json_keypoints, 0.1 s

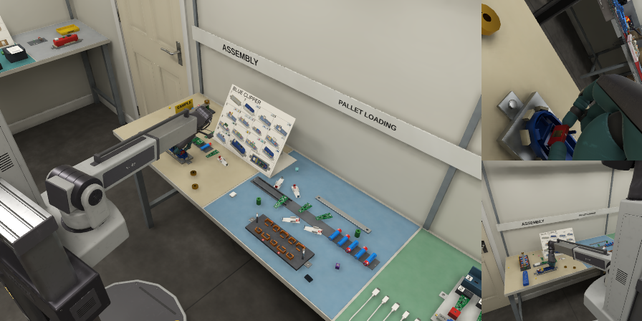R 667 149 851, 10 34 -93, -98 20 -3, 3, tips 18 30 104, 18 65 104, 7 33 70, -8 29 64, -17 31 57. Base. Camera -373 -975 2065, 61 45 -65, 59 -81 -1
{"arm": {"points": [654.8, 107.9, 962.8, 677.8, 146.8, 851.1, 655.2, 151.5, 850.4], "thumb": [17.8, 30.5, 103.9], "index": [18.0, 64.6, 104.4], "middle": [6.7, 32.6, 69.8], "ring": [-7.5, 28.8, 64.4], "little": [-16.8, 30.9, 56.9]}, "base": [0.0, 0.0, 0.000]}

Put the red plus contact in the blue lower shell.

{"arm": {"points": [654.4, 108.7, 960.7, 675.9, 147.8, 848.8, 656.3, 151.9, 848.3], "thumb": [18.6, 39.1, 100.4], "index": [19.3, 56.0, 100.7], "middle": [6.6, 32.9, 69.4], "ring": [-7.7, 29.0, 62.9], "little": [-16.2, 31.0, 57.8]}, "base": [-0.1, 0.1, 0.000]}
